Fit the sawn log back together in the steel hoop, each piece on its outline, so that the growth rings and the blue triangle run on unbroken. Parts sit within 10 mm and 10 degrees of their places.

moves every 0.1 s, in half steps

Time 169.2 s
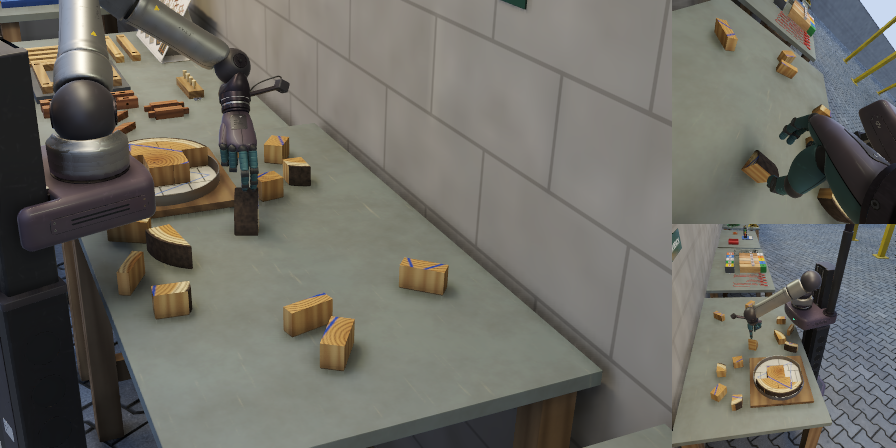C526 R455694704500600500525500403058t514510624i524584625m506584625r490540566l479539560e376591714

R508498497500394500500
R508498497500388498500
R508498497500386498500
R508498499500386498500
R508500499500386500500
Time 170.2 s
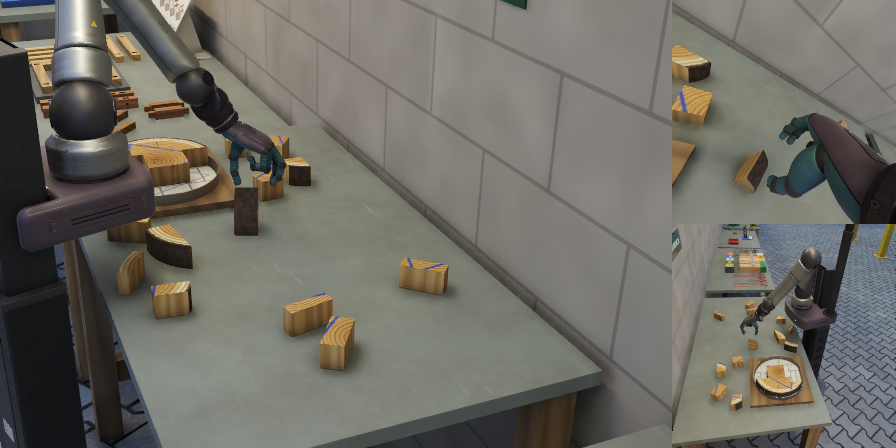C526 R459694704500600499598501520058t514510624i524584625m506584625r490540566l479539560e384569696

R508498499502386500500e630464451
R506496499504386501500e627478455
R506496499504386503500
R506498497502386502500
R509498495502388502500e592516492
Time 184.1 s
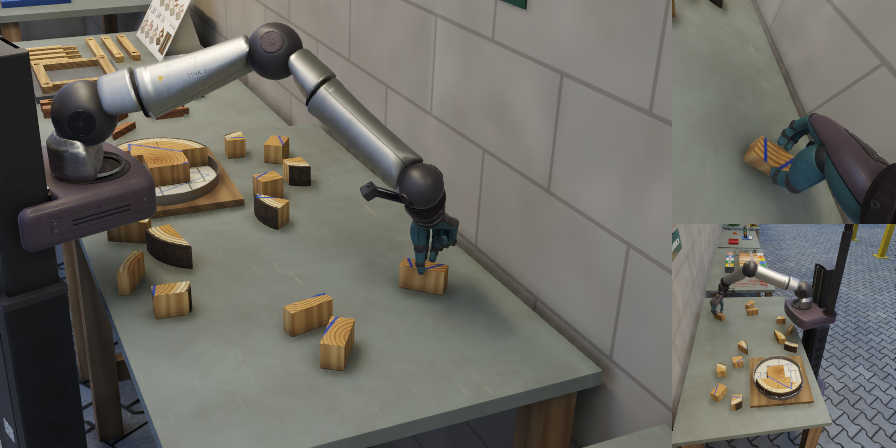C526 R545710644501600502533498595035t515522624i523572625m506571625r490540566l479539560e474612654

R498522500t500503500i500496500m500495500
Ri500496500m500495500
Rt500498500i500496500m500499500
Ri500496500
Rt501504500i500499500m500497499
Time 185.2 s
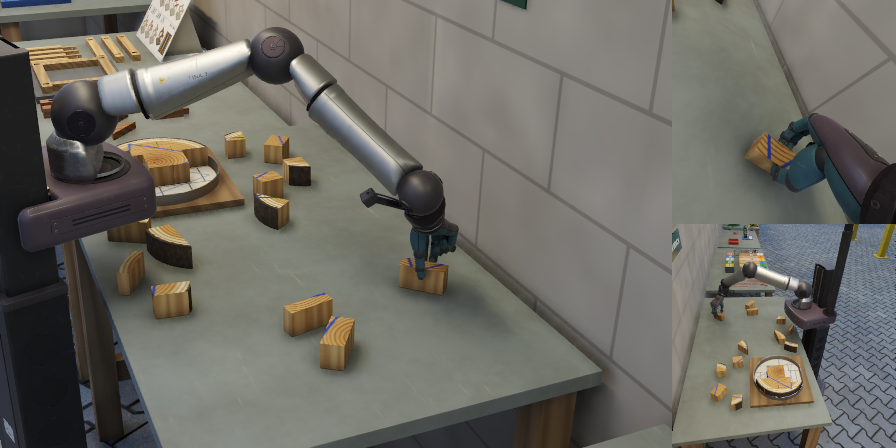C526 R545713644501600502533498595027t515525624i523567625m506567625r490540562l479540556e475614653

R496470501i499488497r500500497l500500498
R484444512500494500500
R468424528500484500500r500501497l500501498
R438414556500468500500
R408412584500454500500
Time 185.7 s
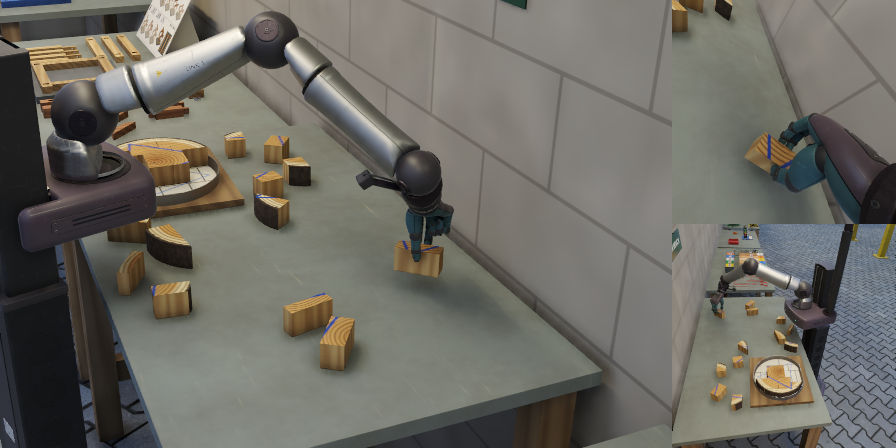C526 R541703648501600502526498597027t515525624i524567625m506566625r491541558l479540553e472606657

R385424605500442500500t501525492r499501499l500501498
R373440618500436500500
R366462623502432500500
R364480625502430502500r500501499
R364492625500430502500
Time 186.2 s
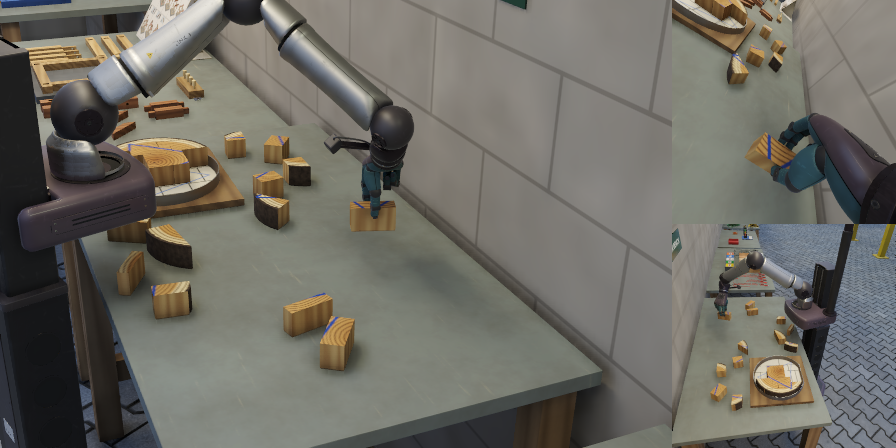C526 R518692670501600502485498599027t515525624i524567625m506567625r490542557l478541551e459591672

R364496625500430502500
R364498625500430502500
R364498623500430500500
R364498623500430500500
R364498623500432500500
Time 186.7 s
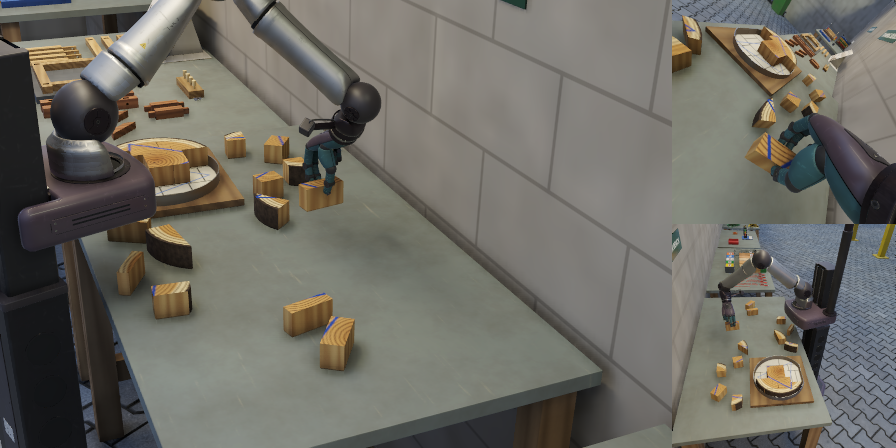C526 R491692695499600502441498581027t515525624i524567625m506567625r490542556l478541551e445584686

R364498623500432502500
R366498623500432502500
R366498621500432502500
R366498621502432500500
R366498621502432500500
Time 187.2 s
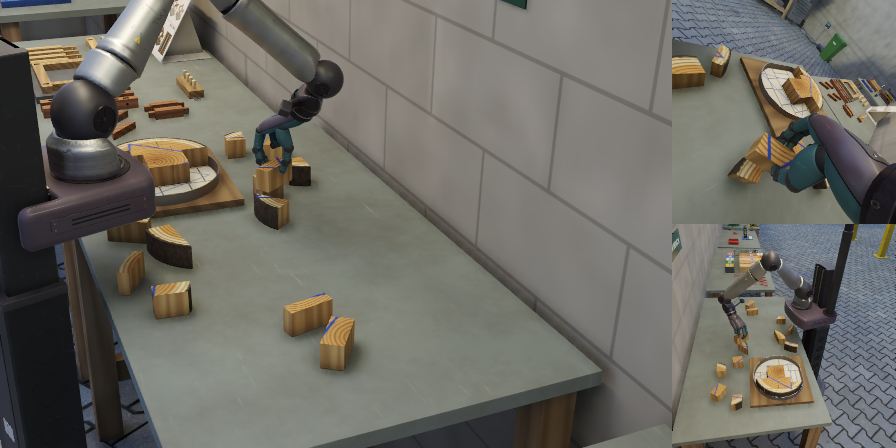C526 R465692720498600501411498545027t515525624i524567625m506567625r490542556l478541551e430581697

R366498621502432500500
R366498621500432500500
R366498621500432502500
R366496621500432502500
R369498619500432500500
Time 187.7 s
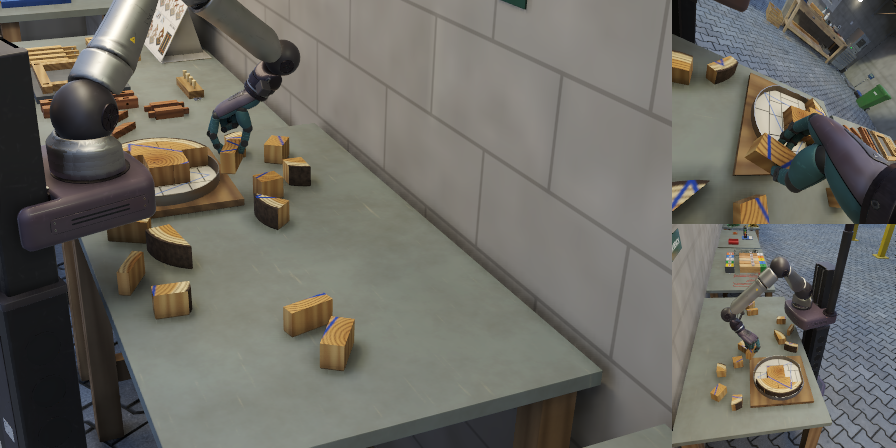C526 R439692745498600500400498500027t515525624i524567625m506567625r490542556l478541551e415584707

R378498608502438500500
R394498593502446500500
R420498570502460500500
R445496547500472500500
R468498526
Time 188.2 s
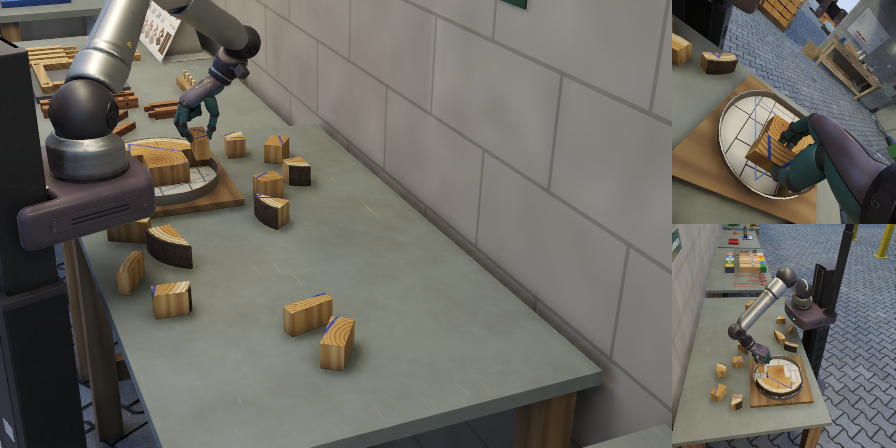C526 R420692763498600499406498466027t515525624i524567625m506567625r490542556l478541551e406592715

hold
R494498501
hold
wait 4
R503498496
R503498494
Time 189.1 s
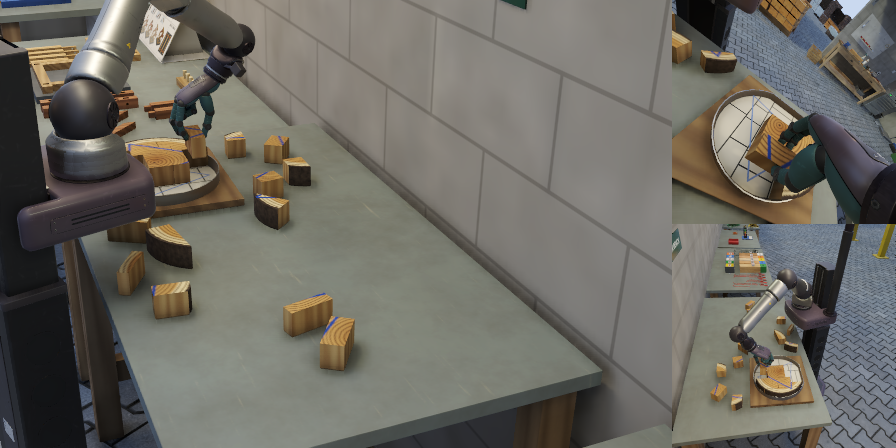C526 R418692764498600499407498463027t515525624i524567625m506567625r490542556l478541551e405593716

hold
hold
hold
hold
R502506502499496504500
R503516508496494512500
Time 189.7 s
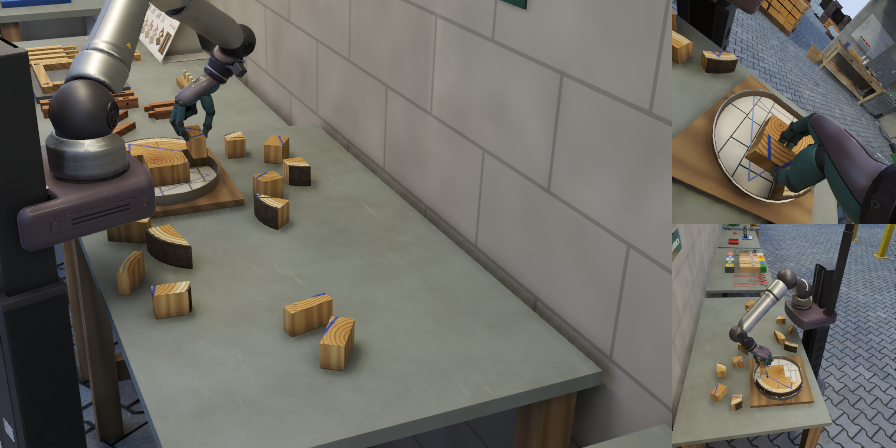C526 R418692764498600499407497463027t515525624i524567625m506567625r490542556l478541551e405593716

R509532511491496523500t500525492r500501499
R514544512485498532500
R514550512485498538500
R511550512485500538500
R505546509488500531500
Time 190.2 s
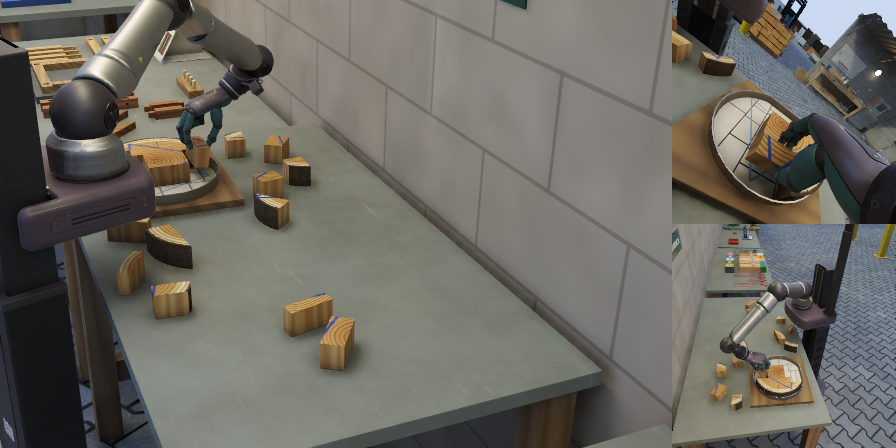C526 R420700767478597490411476462027t514525624i524567625m506567625r490543556l478541551e416611721

R499542504491500523500t501519495i499491497m500489496
R498532502t500506499i500497499m500496499
R498522500t500499500i500501500m500501500
Rt500497500i500504500m500503500
R500502498t500496500i500505500m500505500
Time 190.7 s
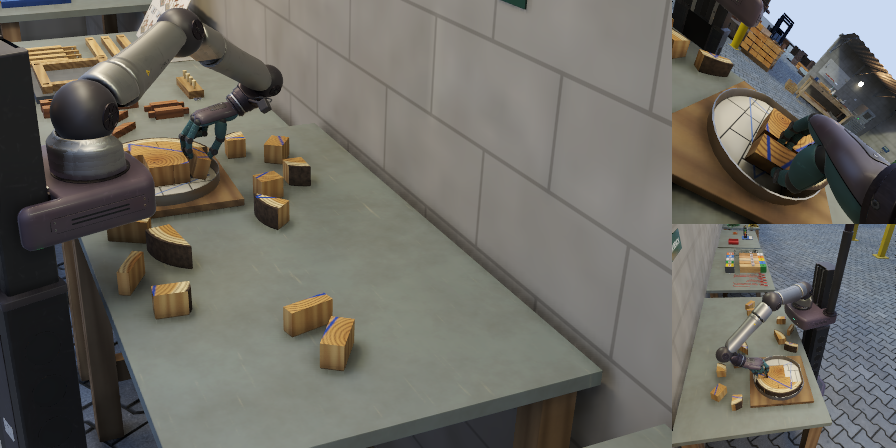C526 R419706768468594486414465463031t514522624i524569625m506569626r490543556l478541551e421622723

R500494498499500504500
R499486496499500506500t500499500
R491486493
R483488490
R479492489e498484500
